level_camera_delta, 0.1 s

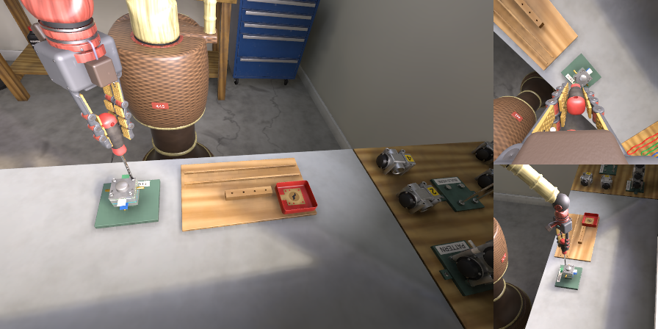R -224 351 338, -1 100 -2, -49 -2 -87, 30. Camera 601, 10 77 63, 99 -13 0

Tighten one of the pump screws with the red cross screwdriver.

R499502499500564499491
